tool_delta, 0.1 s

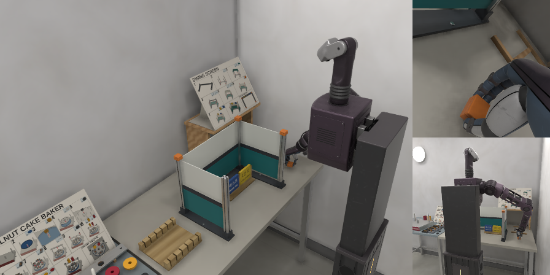R 388 1118 1608, 0 100 1, -91 0 42, 24, tips 12 19 104, 17 56 105, 3 56 105, -11 50 102, -23 52 92. Base. Camera 1157, -3 50 87, 100 7 0

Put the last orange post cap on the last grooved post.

R500500490500500500485t501514496i500491498m500494498r500500500l500500500
